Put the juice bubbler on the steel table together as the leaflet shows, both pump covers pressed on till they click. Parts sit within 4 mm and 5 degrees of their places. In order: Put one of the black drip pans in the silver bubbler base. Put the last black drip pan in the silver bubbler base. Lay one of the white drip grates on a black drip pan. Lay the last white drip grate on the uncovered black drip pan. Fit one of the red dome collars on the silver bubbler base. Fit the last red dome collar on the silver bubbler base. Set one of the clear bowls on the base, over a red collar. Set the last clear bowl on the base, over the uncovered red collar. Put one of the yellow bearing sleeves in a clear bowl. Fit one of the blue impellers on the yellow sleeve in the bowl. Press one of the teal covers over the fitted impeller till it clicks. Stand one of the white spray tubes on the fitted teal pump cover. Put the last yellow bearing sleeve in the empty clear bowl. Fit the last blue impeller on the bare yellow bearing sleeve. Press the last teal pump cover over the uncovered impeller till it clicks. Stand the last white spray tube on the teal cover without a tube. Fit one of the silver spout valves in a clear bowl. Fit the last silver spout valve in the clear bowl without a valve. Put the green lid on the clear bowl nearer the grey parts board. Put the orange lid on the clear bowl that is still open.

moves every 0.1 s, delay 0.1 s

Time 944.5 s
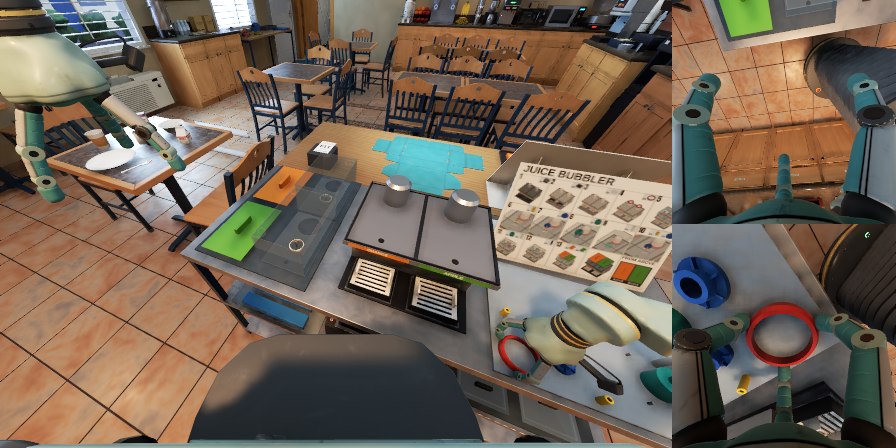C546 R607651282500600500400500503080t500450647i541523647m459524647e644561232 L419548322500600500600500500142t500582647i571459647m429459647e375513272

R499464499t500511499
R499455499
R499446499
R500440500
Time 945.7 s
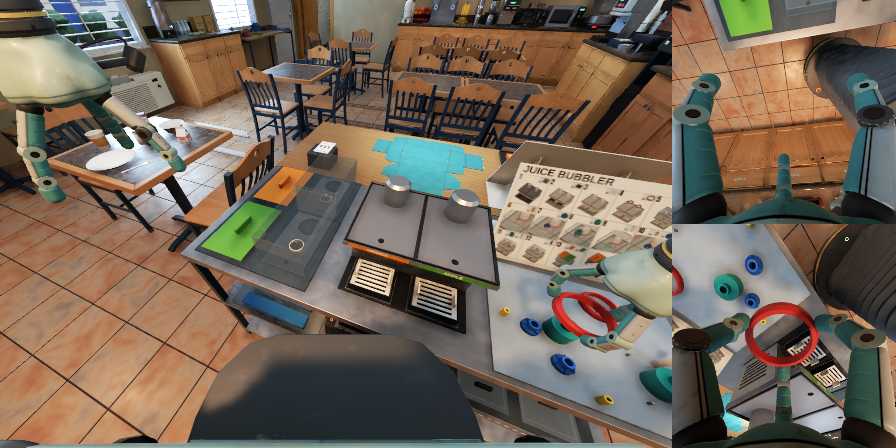C546 R605597285500600500400500503080t500450646i540523646m459523646e644556229 L419549322500600500600500500142t500582647i571459647m429459647e375514272

R470468543
R465481549
R463492551
R463497552i486491497m515494498
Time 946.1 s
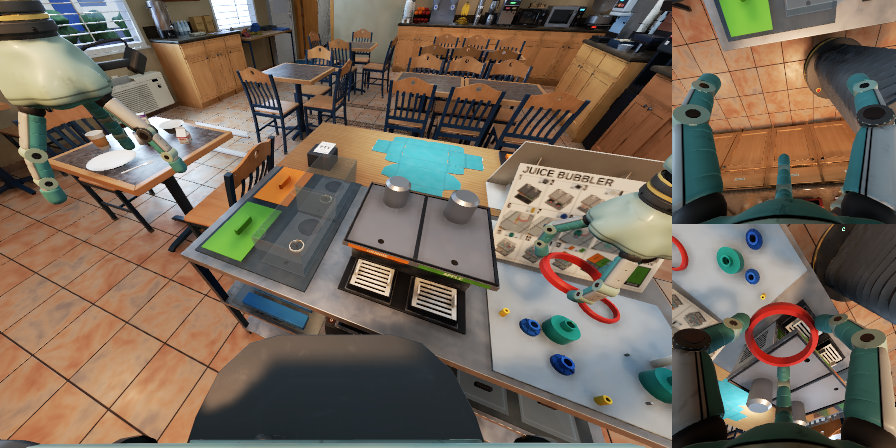C546 R596585299500600500400500503080t500450646i540523646m459523646e641549251 L419549322500600500600500500142t500582647i571459647m429459647e375514272

R463498551
R463499552
R463499551
R463499552
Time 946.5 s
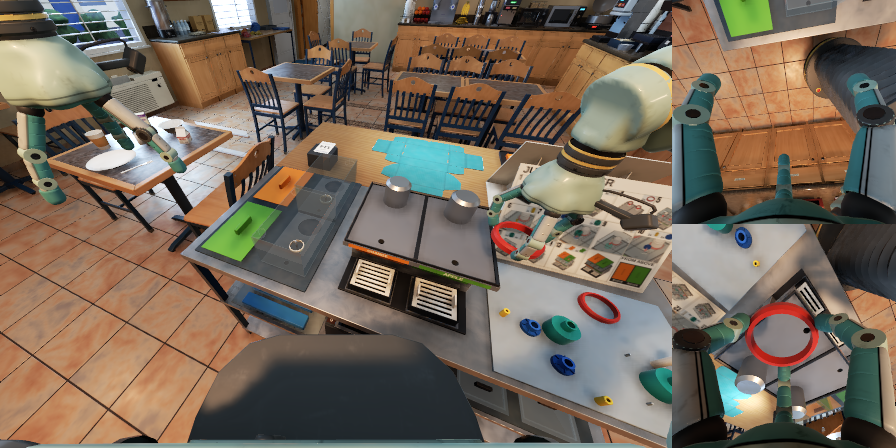C546 R583584317500600499400500503080t500450646i541523646m459524647e633546273 L419549321500600500600500500142t500582647i571459647m429459647e375514271

R463498551
R463498552
R464499552
R464499551
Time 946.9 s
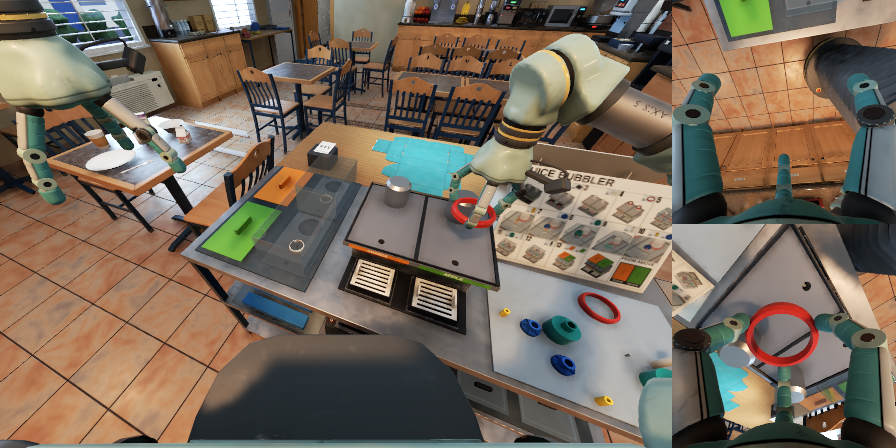C546 R570584337500600499400500503080t500450646i541523646m459524647e620544290 L419549321500600500600500500142t500582647i571459647m429459647e375514271

R464499551501501501500i485492497m514492498
R464498551
R465499550
R467499547
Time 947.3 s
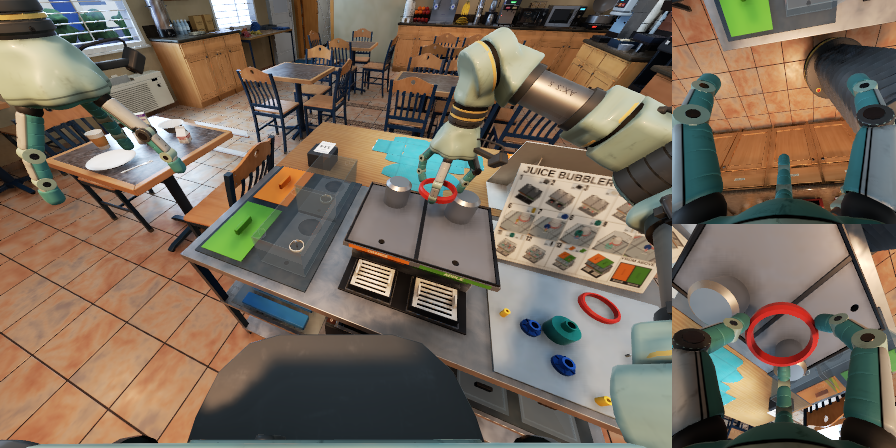C546 R558584355500600499400500504080t500450646i541523646m459524647e603542304 L419549321500600500600500500142t500582647i571459647m429459647e375514271

R471502541
R476505534
R484510524
R491513514
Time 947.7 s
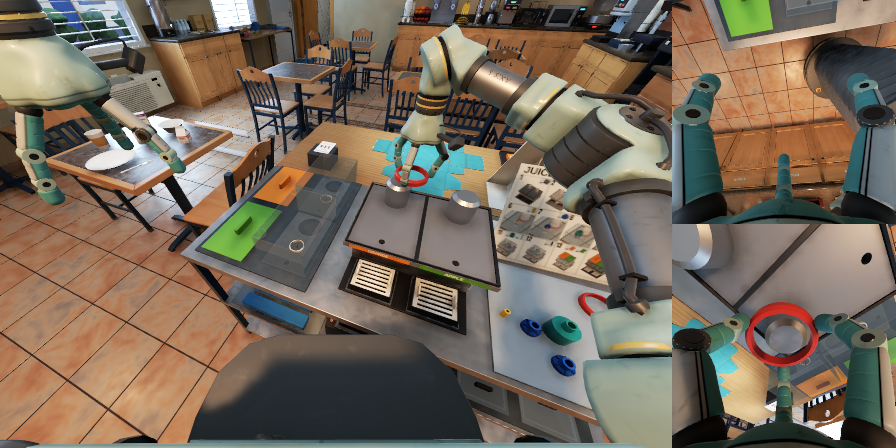C546 R547585371500600499400500504080t500450646i540523646m459524647e585540313 L419549321500600500600500500142t500582647i571459647m429459647e375514271

R497510506
hold
hold
hold
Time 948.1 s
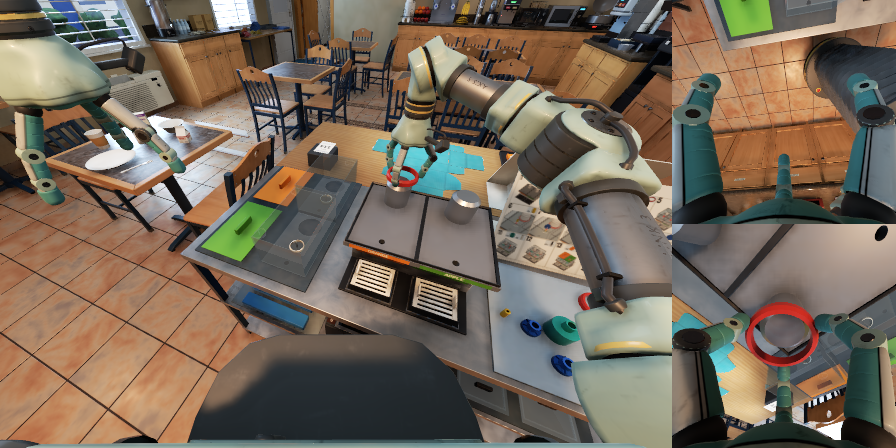C546 R544589376500600500400500504080t500450646i540523646m459524647e580542316 L419549321500600500600500500142t500582647i571459647m429459647e375514271

hold
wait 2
R502500498
R502500497
hold
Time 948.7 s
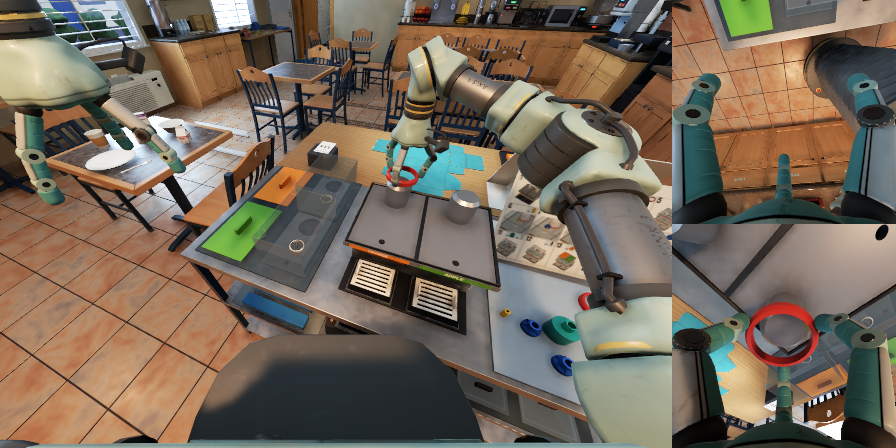C546 R544589376500600500400500504080t500450646i540523646m459524647e580542316 L419549321500600500600500500142t500582647i571459647m429459647e375514271

hold
hold
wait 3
R499505498500500499500
R497511498
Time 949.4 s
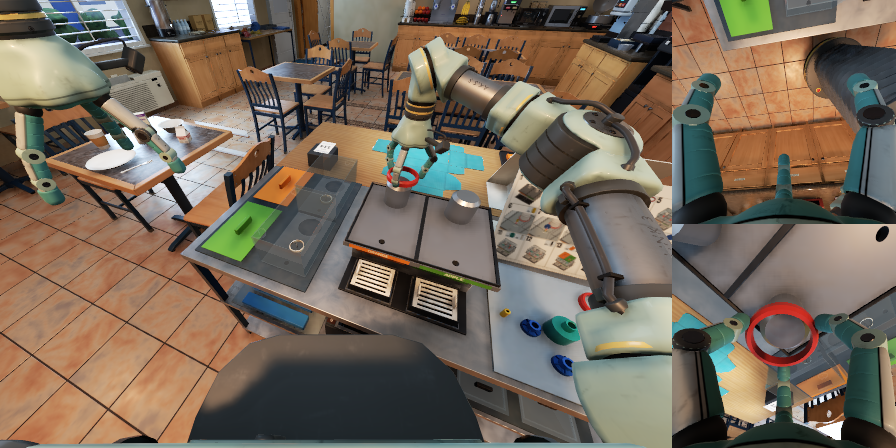C546 R544589375500600500400500504080t500450646i540523646m459524647e581543315 L419549321500600500600500500142t500582647i571459647m429459647e375514271

R497516498
R499516498
R501517498
R501520498
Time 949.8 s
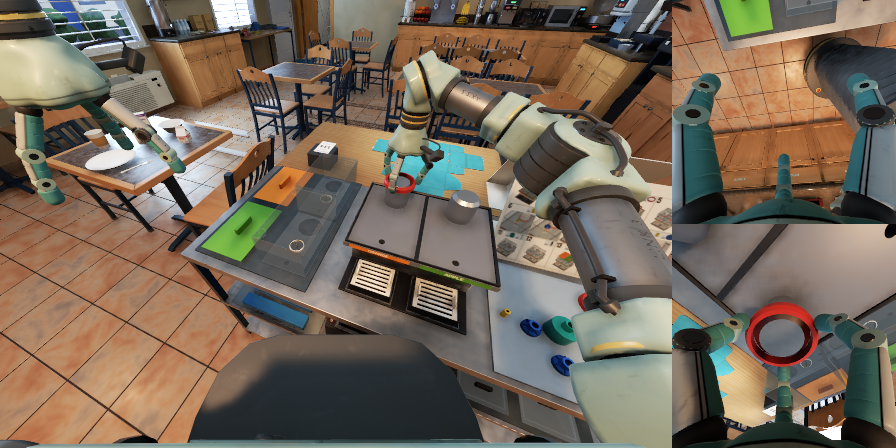C546 R543595375501600500400501504080t500450646i540523646m459524647e581546316 L419549321500600500600500500142t500582647i571459647m429459647e375514271

R501524499
R501528499
R501528499
R501524498
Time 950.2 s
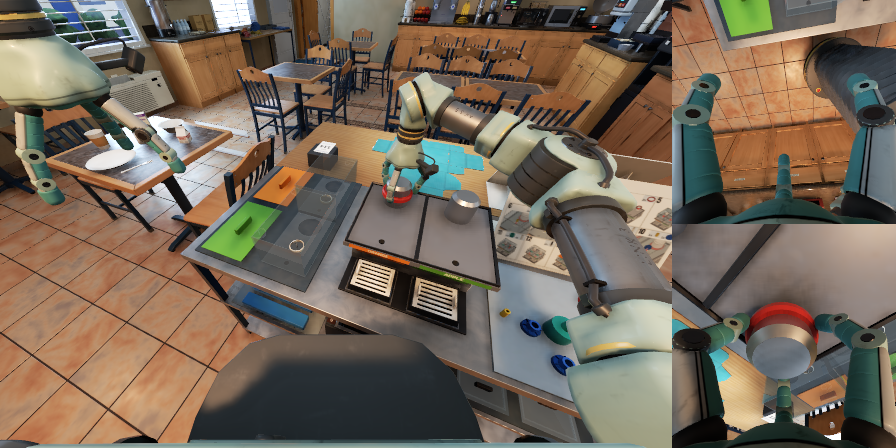C546 R543604375501600500400501504080t500450646i540523646m459524647e582551316 L419549321500600500600500500142t500582647i571459647m429459647e375514271

R501514498
hold
hold
hold
Rt500505500i492496499m507496499
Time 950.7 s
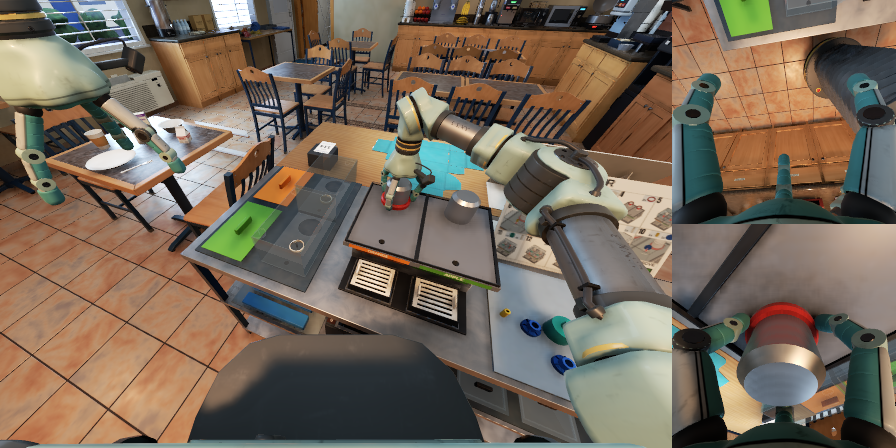C546 R543609375500600500400500504080t500450646i540523646m459524647e582556316 L419549321500600500600500500142t500582647i571459647m429459647e375514271

Rt500501500i500500501m501500500
Rt500499500i501501500m499501500
Rt500497500i502501500m498501500
Rt500496500i503502500m497502500
Rt500495500i506503500m495503500
Rt500498500i505503500
hold
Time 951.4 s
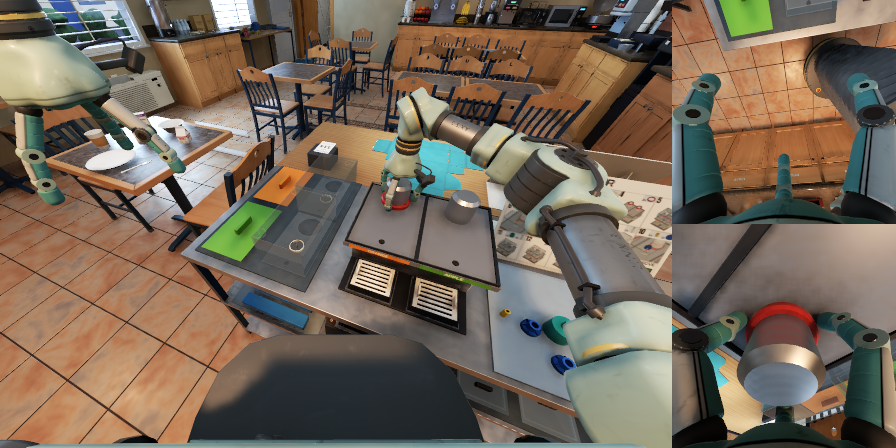C546 R543609375500600500400500504090t500445647i545525647m455526647e582556316 L419549321500600500600500500142t500582647i571459647m429459647e375514271

hold
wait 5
R501488499
R501476499
R500462499
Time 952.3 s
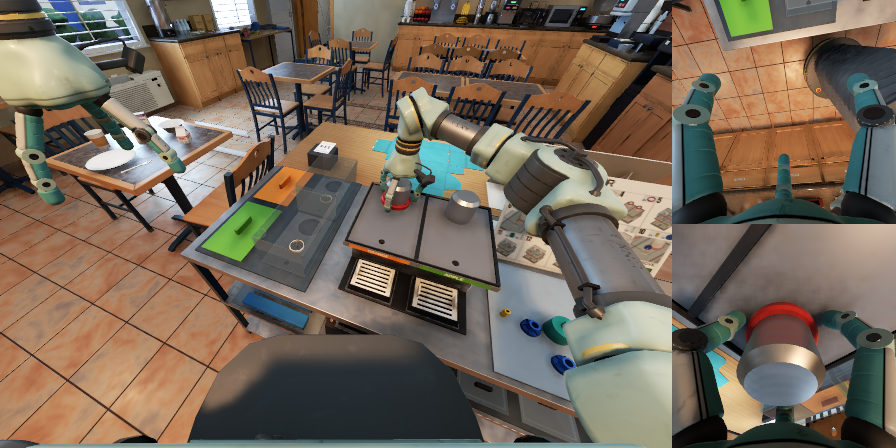C546 R543609375501600500400501504094t500444647i548527647m452527647e582555316 L419549321500600500600500500142t500582647i571459647m429459647e375514271

R501455497t500499500i502501500m498501500
R507448495
R516447492i501501500
R532459485t500499500
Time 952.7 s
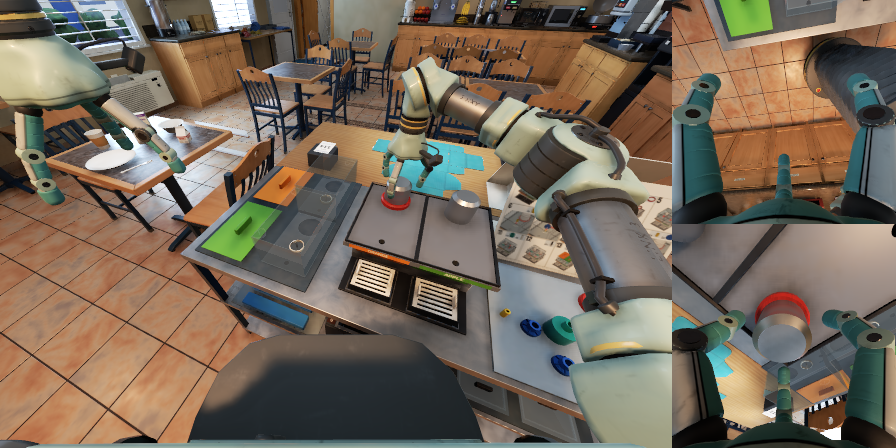C546 R544594375501600500400501504096t500444647i549528647m451528647e581545316 L419549321500600500600500500142t500582647i571459647m429459647e375514271

R546476478
R557491473
R560496472
R560498471
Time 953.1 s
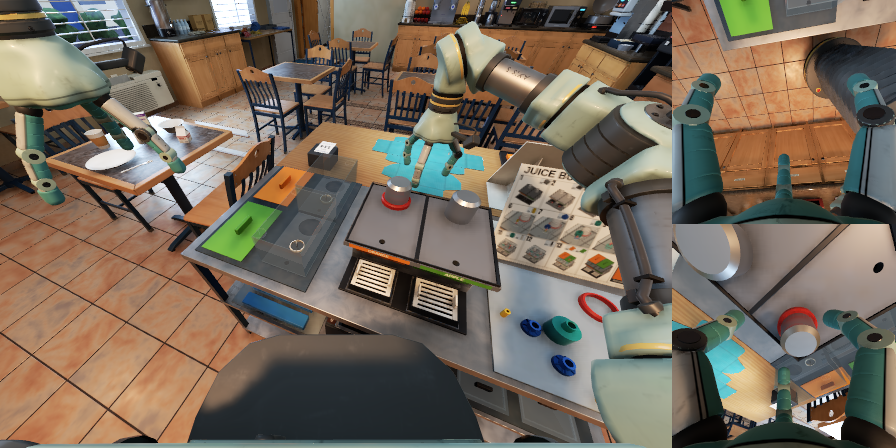C546 R557583369500600500400500504097t500443647i549528647m451528647e594539309 L419549321500600500600500500142t500582647i571459647m429459647e375514271

R559498471
R559498471
R558498472
R559498472
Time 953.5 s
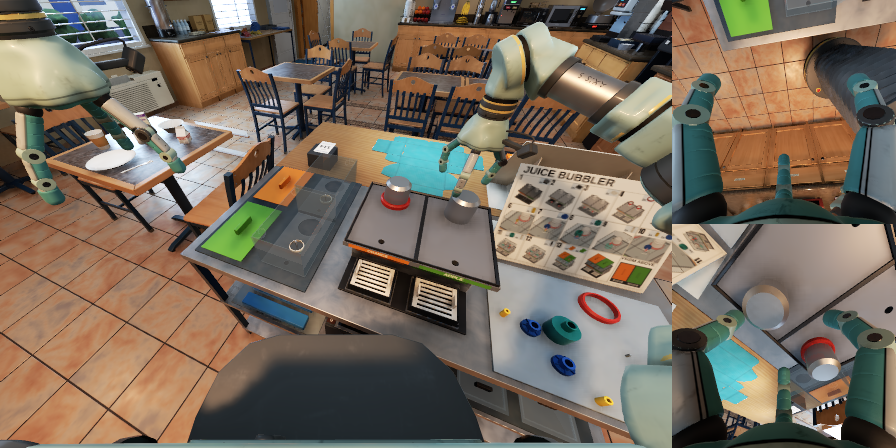C546 R578583359500600500400500504097t500443647i549528647m451528647e611539298 L419549321500600500600500500142t500582647i571459647m429459647e375514271

R559498472
R559498472
R558500472
R557504472
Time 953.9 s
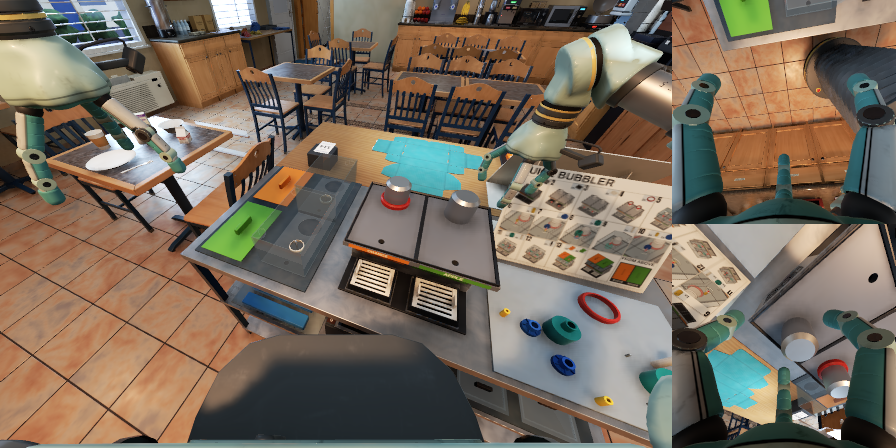C546 R599583349500600500400500504097t500443647i549528647m451528647e624540285 L419549321500600500600500500142t500582647i571459647m429459647e375514271

R557510472
R555517473
R553524474
R550530476
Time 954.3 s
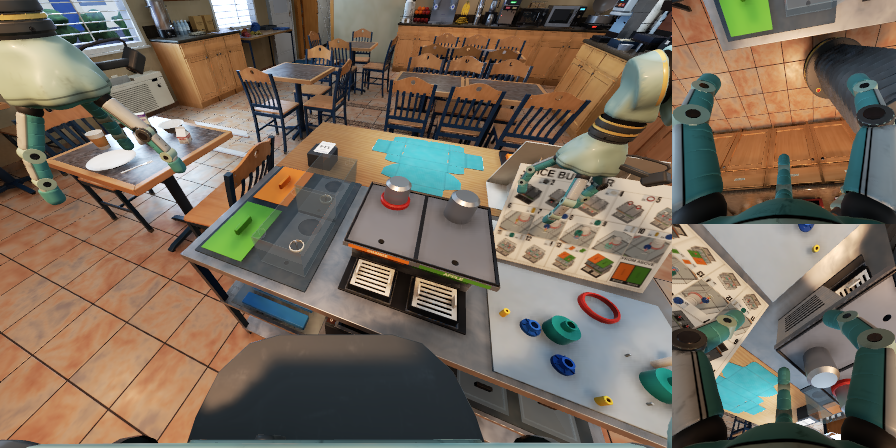C546 R620586340500600500400500504098t500443647i549528647m451528647e633543272 L419549321500600500600500500142t500582647i571459647m429459647e375514271

R548534476
R547536477
R547536476
R548535476
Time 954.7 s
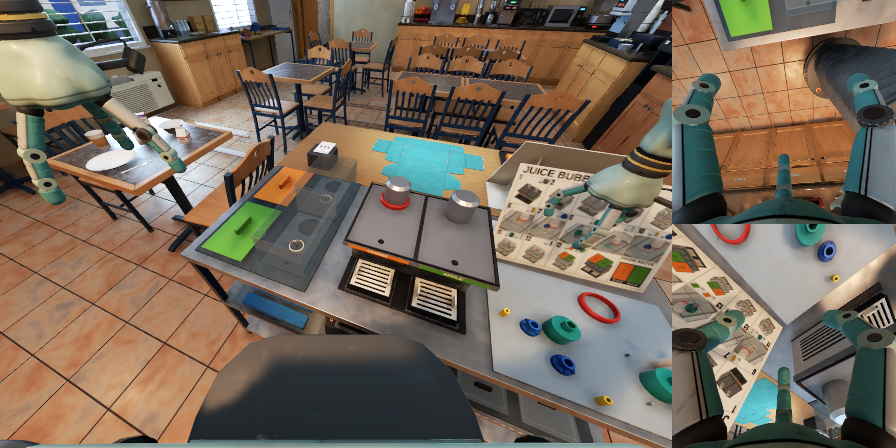C546 R637598331500600500400500504098t500443647i549528647m451528647e638549261 L419549321500600500600500500142t500582647i571459647m429459647e375514271

R549533476
R550531476500499500500
R550529475
R550528475
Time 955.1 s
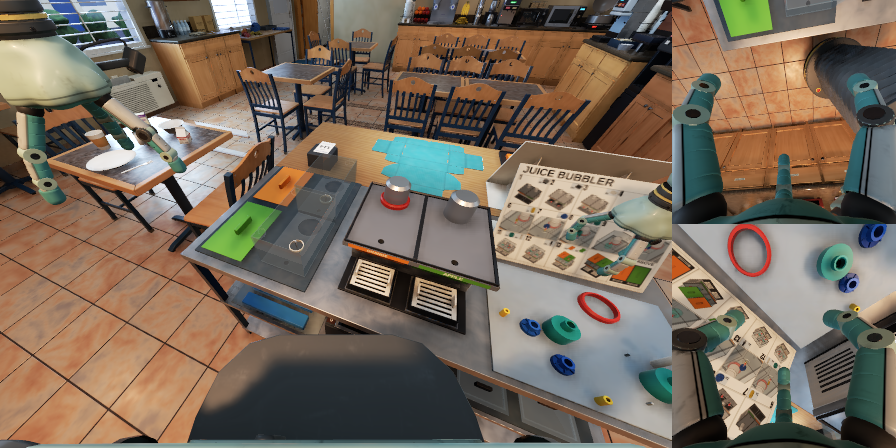C546 R655611323500600500400500504098t500443647i549528647m451528647e641554254 L419549321500600500600500500142t500582647i571459647m429459647e375514272

R549528475
R544532478
R536537482
R523539488
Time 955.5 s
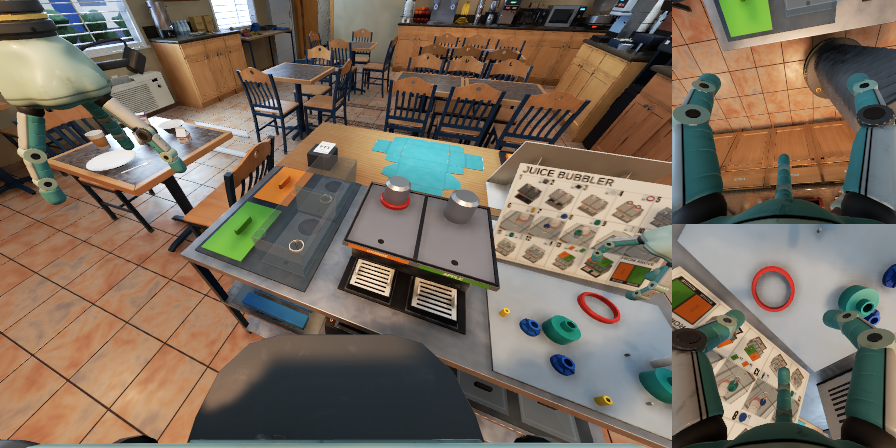C546 R673622315499600499400499503098t500443647i549528647m451528647e641557252 L419549321500600500600500500142t500582647i571459647m429459647e375514272

R512537493
R504531497
R500524499
R499513499
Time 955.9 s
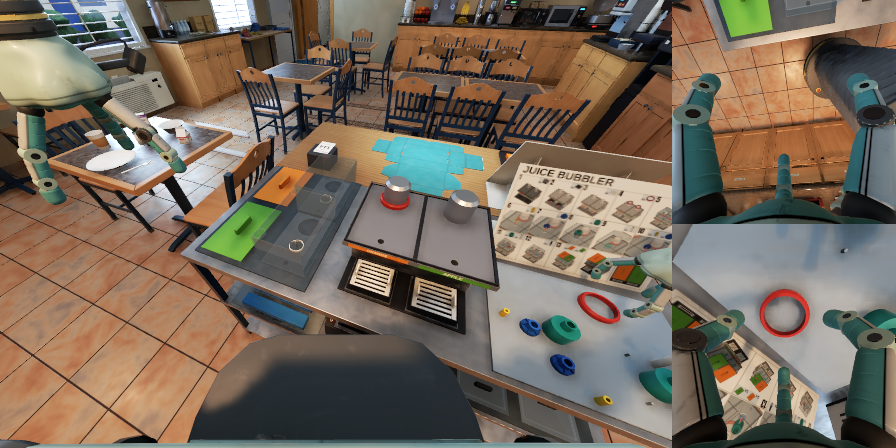C546 R679636312499600499400499503098t500443647i549528647m451528647e640562255 L419549321500600500600500500142t500582647i571459647m429459647e374514272

R499504499
hold
hold
hold
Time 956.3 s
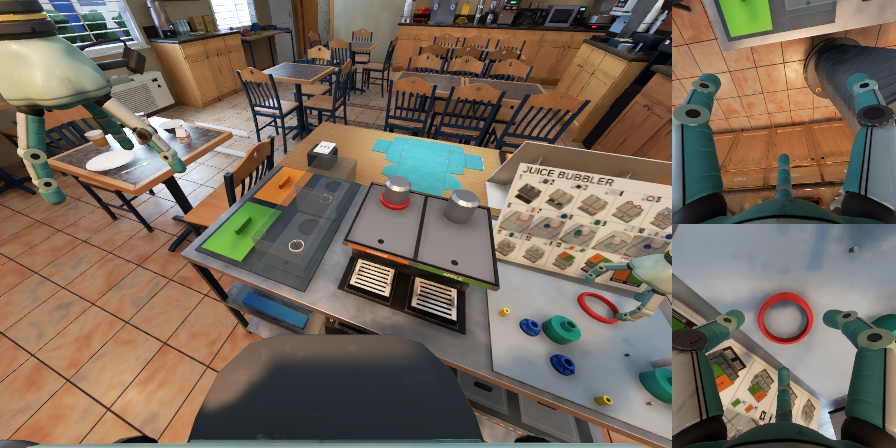C546 R679640312500600500400500503098t500443647i549528647m451528647e640563256 L419549321500600500600500500142t500582647i571459647m429459647e374514272

hold
hold
R498498499
R497497500
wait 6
R498507498
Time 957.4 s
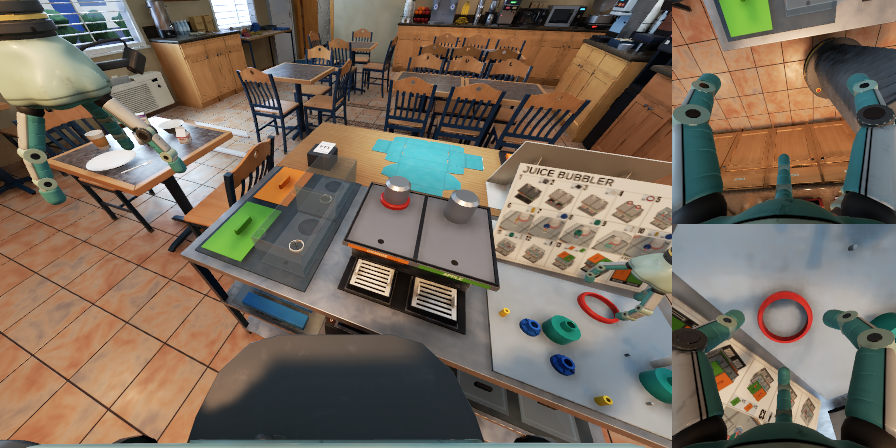C546 R679640312500600500400500503098t500443647i549528647m451528647e640563256 L419549321500600500600500500142t500582647i571459647m429459647e374514272

R497516498
R497524497500501500500
R498525498t500504500i497498500m504498500
R499522498t500505500i496498500
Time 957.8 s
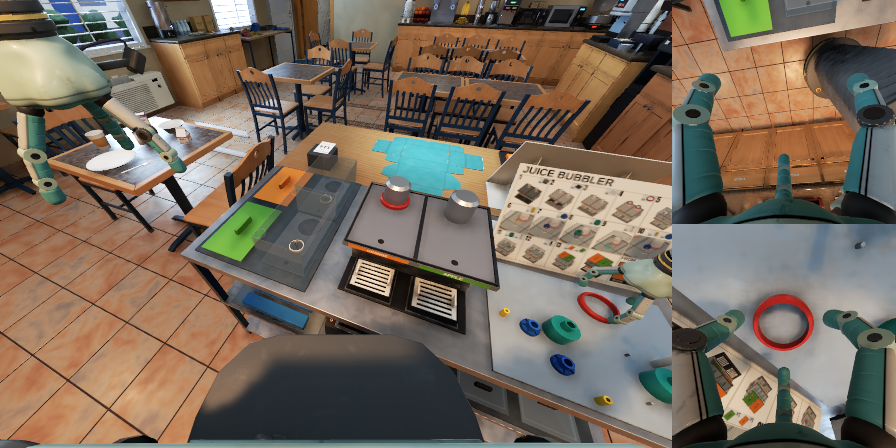C546 R678646312500600499400500504097t500443647i549528647m451528647e640565257 L419549321500600500600500500142t500582647i571459647m429459647e375514272

R499518499i496498500m504498500
R499510499i496498500m504497500
Rt500502500i496498500m504497500
Rt500503500i496498500m504497500
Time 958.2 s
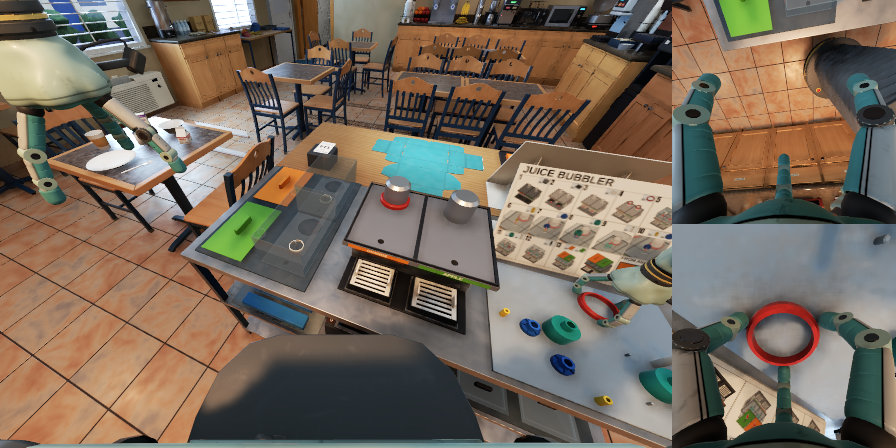C546 R678652311500600500400500504087t500448647i544526647m456526647e638569259 L419549321500600500600500500142t500582647i571459647m429459647e374514272

Rt500504500i496498500m504498500
Rt500505500i496497500m505498500
Rt500502500m504498500
Rt500506499i491494499m510495499
R499497499t500511498i485491497m515491497
R499488499t500512498m515491497
R499475499i485492497
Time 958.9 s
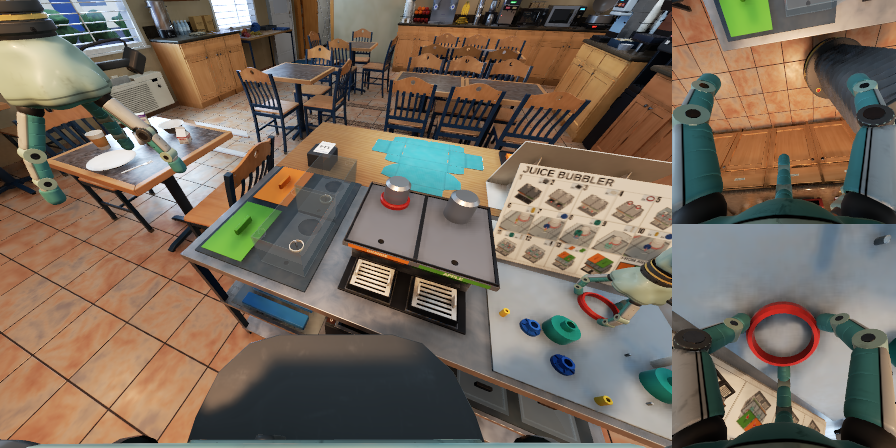C546 R679652311500600500400500504080t500451646i542524647m459524646e638569259 L419549321500600500600500500142t500582647i571459647m429459647e375514272

R499461499t500511499
R497451499
R493444501
R486440505
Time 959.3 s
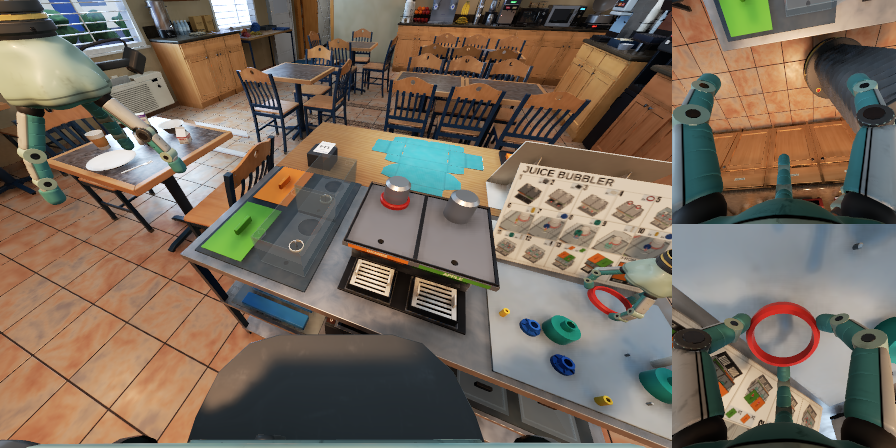C546 R678641311500600500400500504080t500451646i541524647m459523646e640564255 L419549321500600500600500500142t500582647i571459647m429459647e374514271

R474444511
R462451517500500500500
R452459522
R448463525
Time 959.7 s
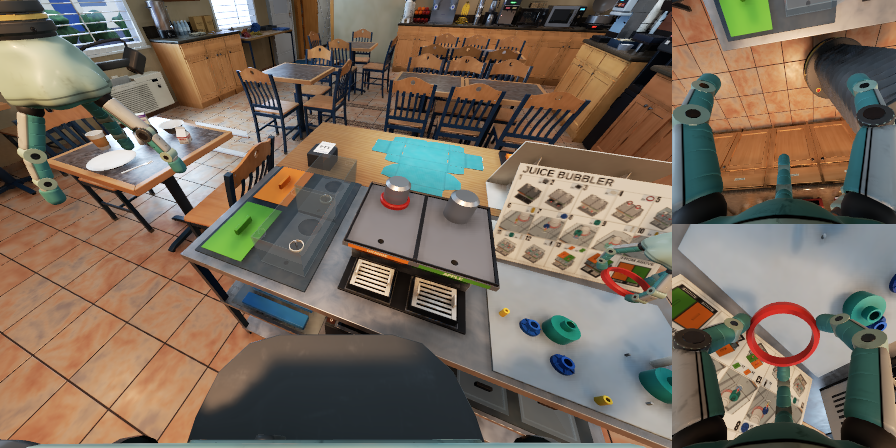C546 R671622315500600500400500504080t500451646i541524646m459523646e641558251 L419549321500600500600500500142t500582647i571459647m429459647e374514272

R447465525
R447464525
R449462523e492484522
R450459523e491483524
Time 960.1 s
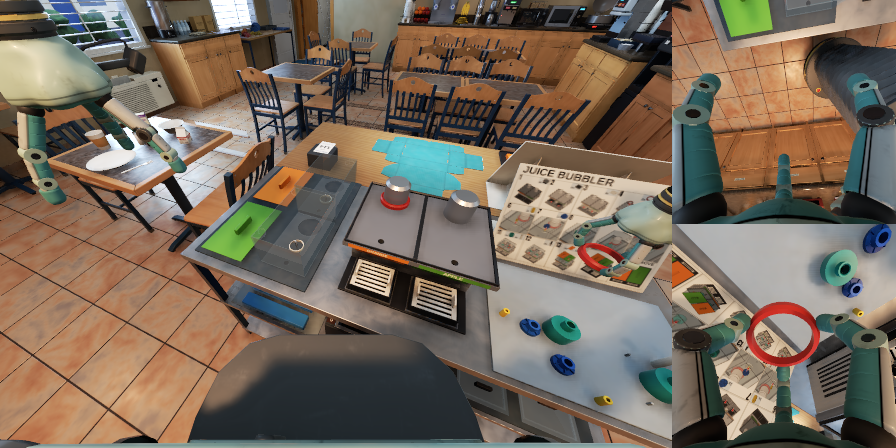C546 R653610324500600500400500504080t500451646i541524646m459523646e641555254 L419549321500600500600500500142t500582647i571459647m429459647e375514272

R452457521e489480528
R452456522
R450461523
R448466524
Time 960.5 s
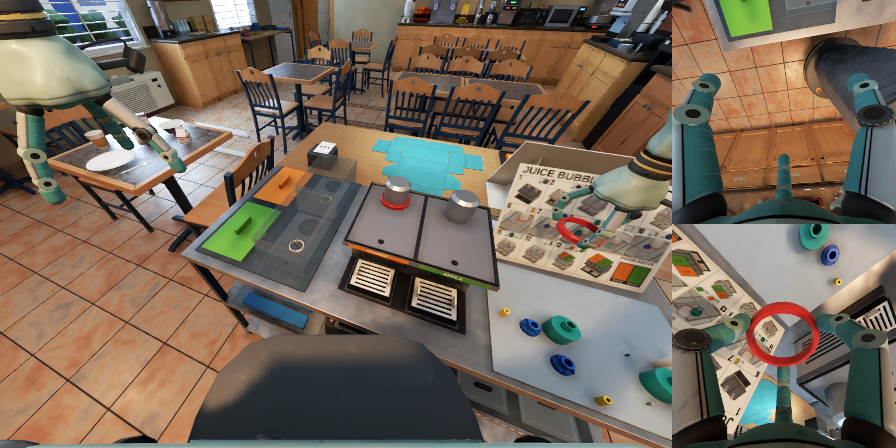C546 R636595332500600500400500504080t500451646i541524646m459523646e637548263 L419549321500600500600500500142t500582647i571459647m429459647e375514272

R444474526
R442482527
R440490528
R440495528
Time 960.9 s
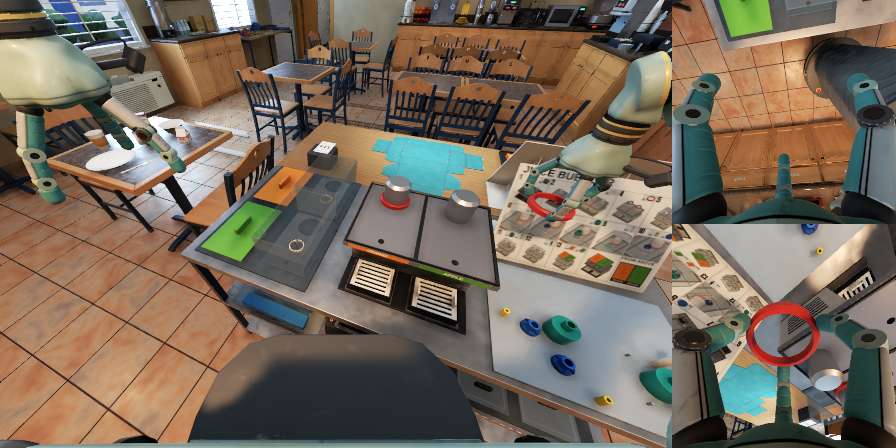C546 R617585342500600500400500504080t500451646i541524646m459523646e631542275 L419549321500600500600500500142t500582647i571459647m429459647e375514271

R441498527
R444499526
R450502523
R458505519
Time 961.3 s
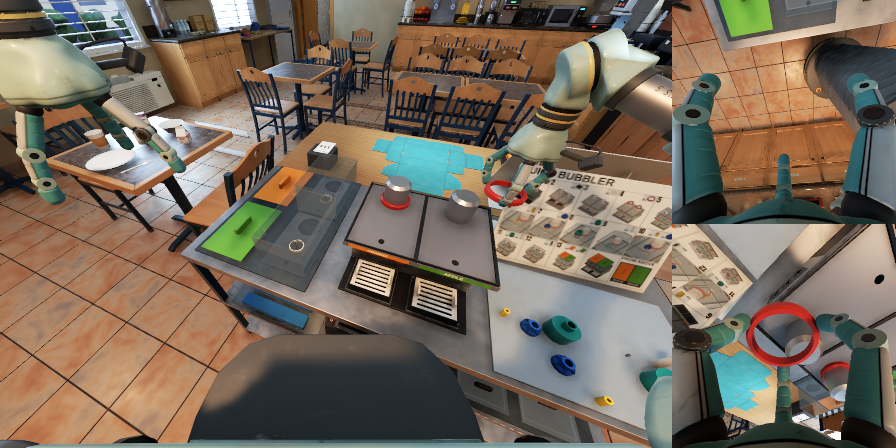C546 R596584352500600499400500504080t500451646i541524646m459523646e621541288 L419549321500600500600500500142t500582647i571459647m429459647e375514271

R471510513
R482513508
R492511503
hold
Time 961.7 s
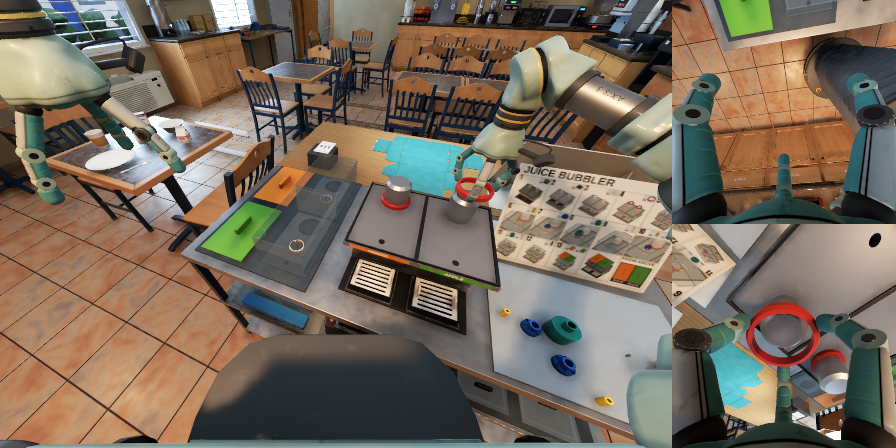C546 R584588358500600499400500504080t500451646i541524646m459523646e614543296 L419549321500600500600500500142t500582647i571459647m429459647e375514271

hold
hold
hold
hold
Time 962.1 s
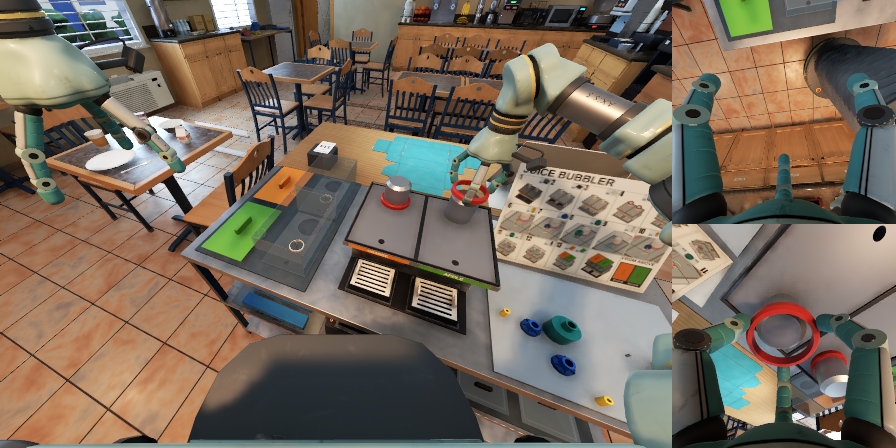C546 R583589359500600500400500504080t500451646i541524646m459523646e614544296 L419549321500600500600500500142t500582647i571459647m429459647e375514271

hold
R501499499
R502499498
hold
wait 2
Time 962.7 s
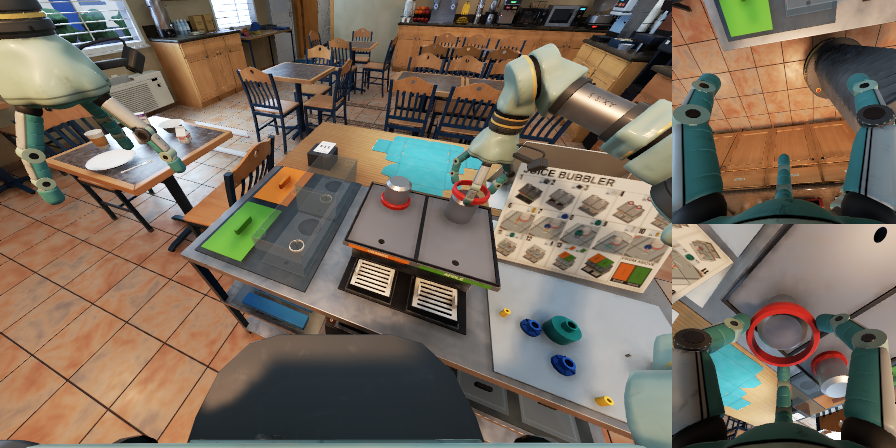C546 R584589359500600500400500504080t500451646i541524646m459523646e614544296 L419549321500600500600500500142t500582647i571459647m429459647e375514271

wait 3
R499505500
R499511501
R499515501
R500515500
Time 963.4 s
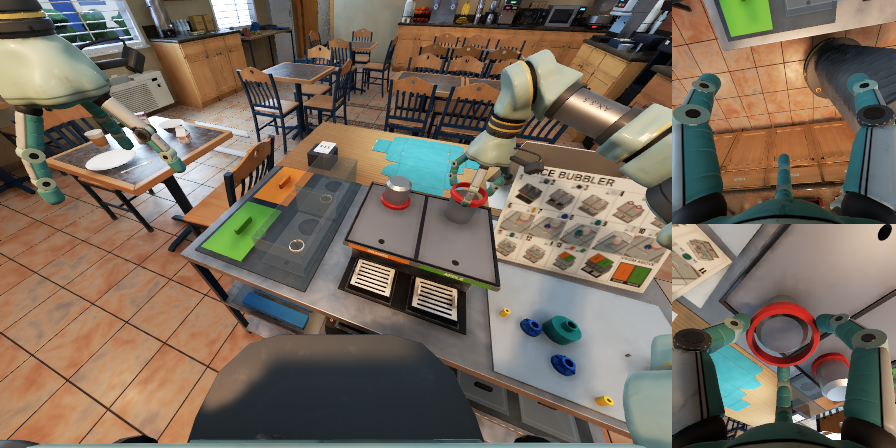C546 R583592359500600500400500504080t500451646i541524646m459523646e614545297 L419549321500600500600500500142t500582647i571459647m429459647e375514271

R500517499
R501520498
R500524499
R500528499
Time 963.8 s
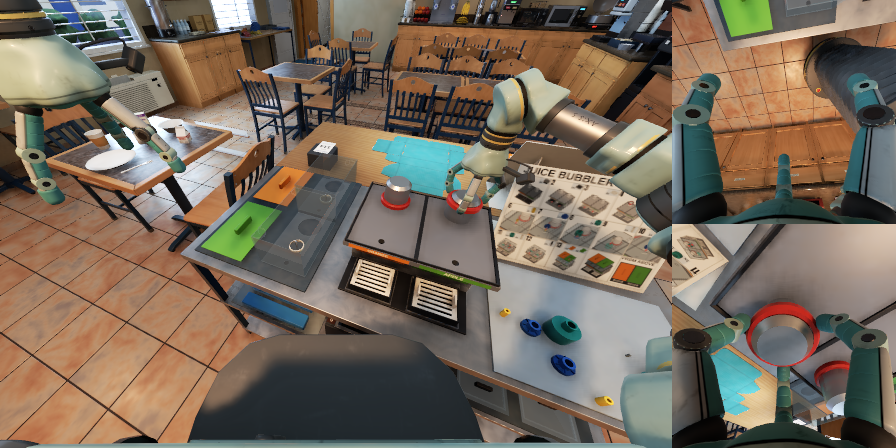C546 R583599359500600500400500504080t500451646i541524646m459523646e615549297 L419549321500600500600500500142t500582647i571459647m429459647e375514271

R500527499
R500522499m515493498
R500512499
R500505498
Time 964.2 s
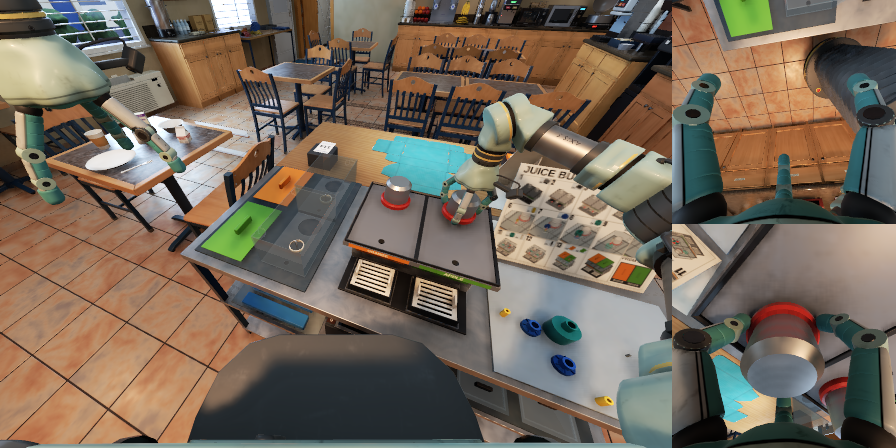C546 R583608359500600500400500504080t500451646i541524646m459523646e615555296 L419549321500600500600500500142t500582647i571459647m429459647e375514271

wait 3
Rt500508499i489494498m511494498
Rt500503500i496498500m504498500
Rt500499500i501500500m499500500
Rt500498500i502501500m498501500
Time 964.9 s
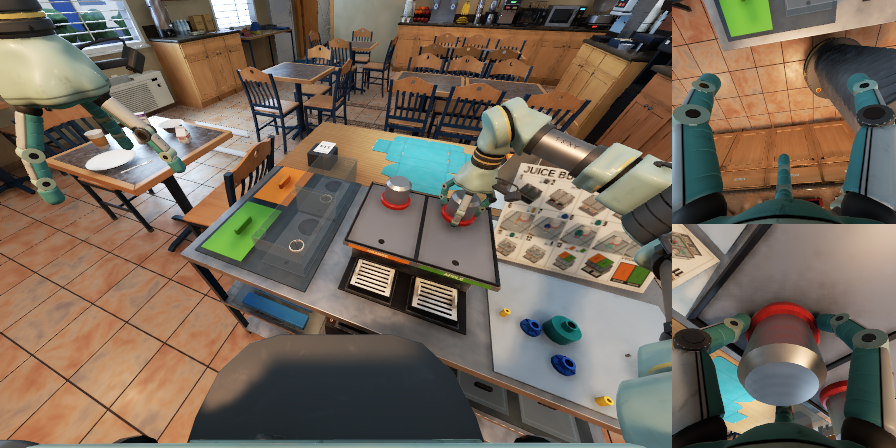C546 R583609359500600500400500504082t500450647i542524647m458524647e615556296 L419549321500600500600500500142t500582647i571459647m429459647e375514271

Rt500497500i502501500m497502500
Rt500496500i503502500m497502500
Rt500496500i505503500m495503500
Ri504502500
Rm498502500
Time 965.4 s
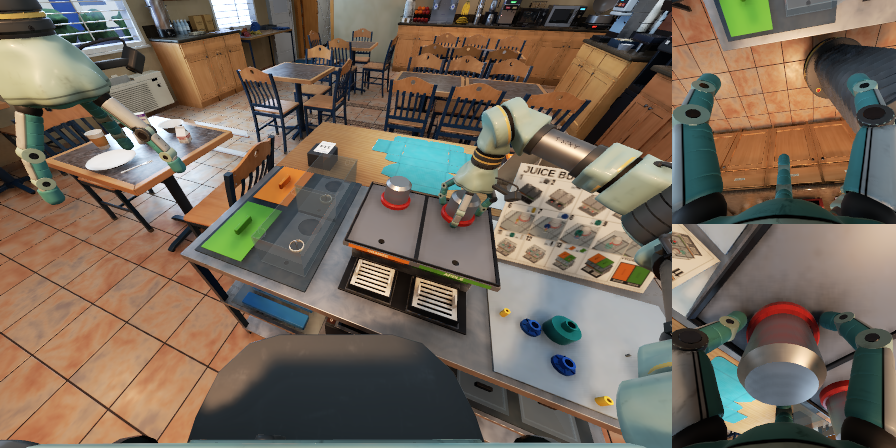C546 R583609359500600500400500504092t500445646i546527647m453526647e615556296 L419549321500600500600500500142t500582647i571459647m429459647e375514271

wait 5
R500498499
hold
hold
R500488499 L500499498500489500500t500492500i493504500m507504500
R500477499 L500499498500476500500t500488500i489506500m511506500
R500462499 L500499498500458500500t500489500i490506500m510506500
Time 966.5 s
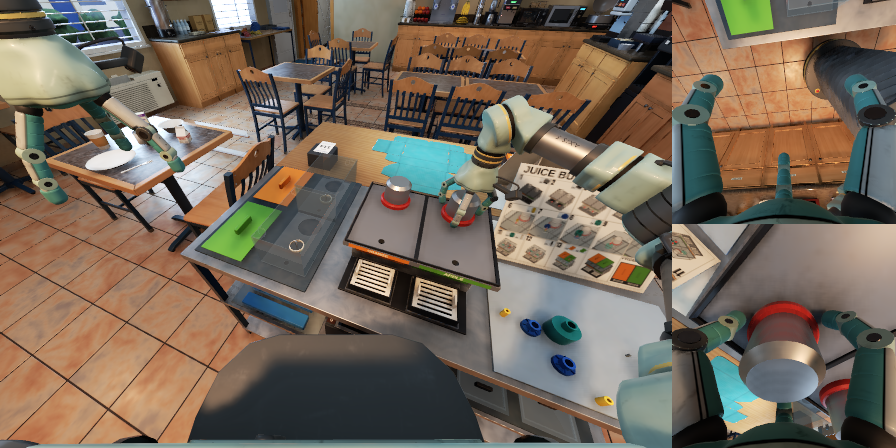C546 R583607359500600500400500504094t500445646i548527647m453528647e615555296 L419549321500600500600500506138t500577647i567462647m433462647e375514271

R499455498t500505500i496498500m503498500 L500499499500446500500t500492500i491505500m509505500
R497447495t500513500i489494500m510494500 L500499499500438500500t500494500i490506500m510506500
R494444488499501500500m510494500 L500499499500436500500t500495500i490506500m510506500
R486449475499504500500t500512500i490494500m510494500 L500499499500435500500t500494500i491505500m509505500
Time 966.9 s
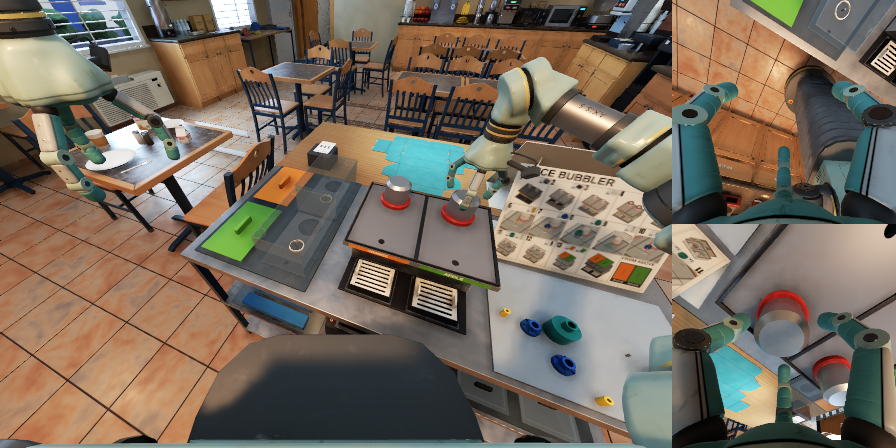C546 R583591359500600500400500504079t500453647i541524647m458524647e614547296 L419549321500600499575500566110t500566647i554469647m446469647e375515272

R478458461500507500500t500512500i490494500m510494500 L500499498500435500500t500493500i490506500m510506500
R473469451500509500500t500512500i489494500m510494500 L500499498500435500500t500492500i490506500m510506500
R472473447500510500500t500512500i489494500m511494500 L500498498500436501500t500492500i490506500m510506500
R472476448499510500500t500512500i489494500m511494500 L500499499500436501500t500491500i490506500m510506500
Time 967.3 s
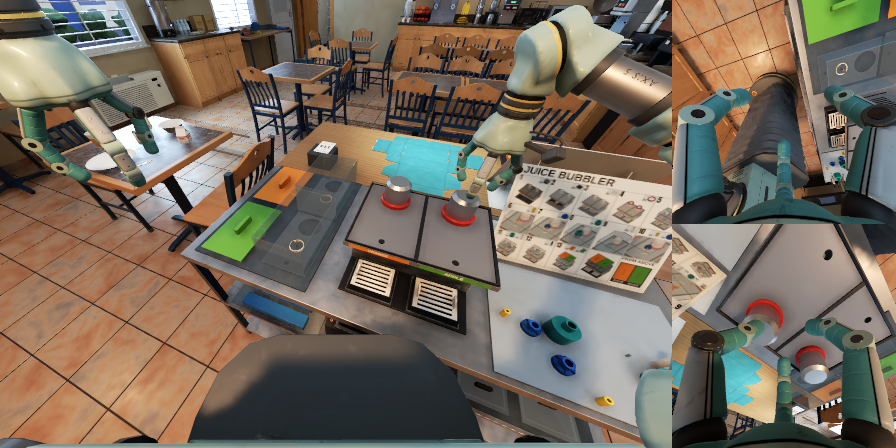C546 R575577345500600500401500512051t500468647i529517647m470517647e617538292 L419549321501600500505500600087t500557647i542476647m458476647e374518274

R473478451499509500500t500505500i495497500m510494500 L500499499500435501500t500491500i489506500m511506500e502501504
R475481457499508500500t500505500i495497500m505497500 L500499500500435500500t500492500i489506500m511506500
R479483463499507500500t500502499i497498499m502499499 L500499499500435500500t500489500i489506500m511506500e501498500
R483486470499506500500t500506498i492496497m505497497 L501499499500435500500t500488500i489506500m511506500
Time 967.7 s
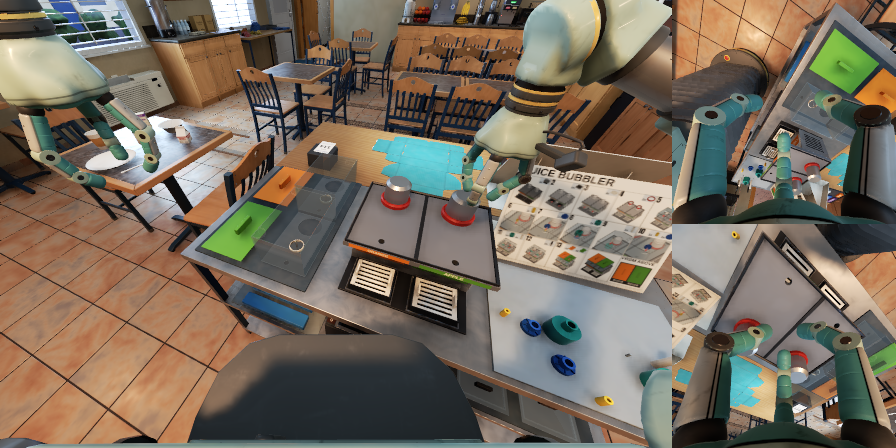C546 R566570329501600500403501523031t500477647i521512647m480512647e618536290 L419549321500600500432500573060t500546647i530483647m470483647e374519275

R488489478500504501500t500502499i498499499m503498499 L501499498500435500500t500487500i495503500m505503500e501498501
R493494487t500504499i494497498m507496498 L501498499500435500500t500487499i496503499m504503499
Rt500507497i492495496m510494496 L500498499500437500500t500493499e501499501
Rt500498502i502501502m497502502 L500499499500446500500t500494498i489506496m511506496
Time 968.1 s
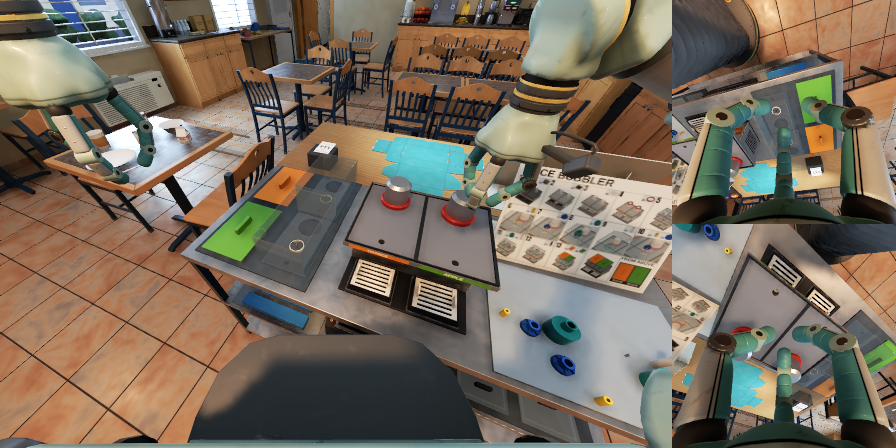C546 R562567322500600500404500527020t500481645i516509645m485509645e618535290 L419549321500600500400500503038t500530647i522487647m478487647e374520275

Rt500495502i505503503 L502500499500459500500t500497500i499500500m501500500e501500501
Rm493504503 L508506499500476500500t500497501
L516514500t500497501
L525524501t500494497i492505496m508505496
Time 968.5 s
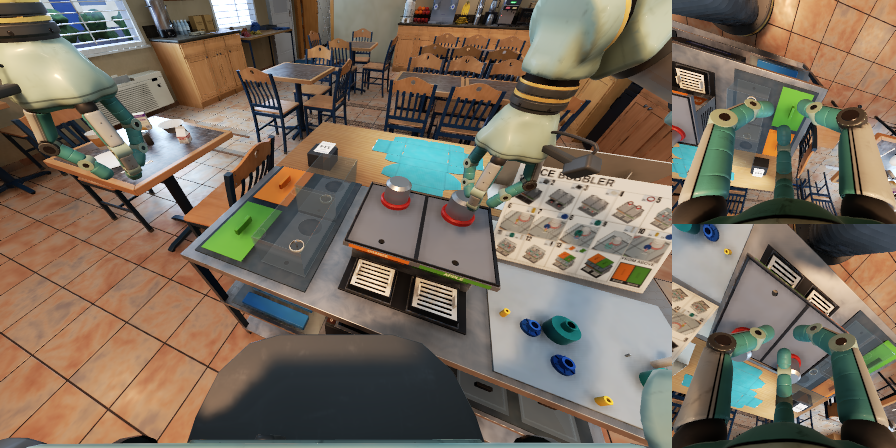C546 R562567322500600500404500527027t500478646i518511647m482511647e618535290 L420550321500600500410500457031t500526647i519489646m481489646e374520276

L530529502t500499500i501500500m499500500
L532530502
L530528501
L525523501
